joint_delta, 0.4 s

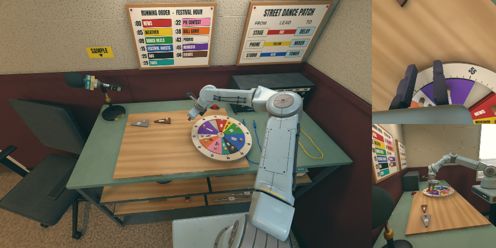R joints 35 67 69 89 133 -53 5, 686 75 104, 26 34 -90, 79 -62 -1, 28. Torso joints 562. Camera 21 176 703, 71 -7 -71, -9 -100 0

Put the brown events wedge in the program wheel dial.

R353397325503413615897500
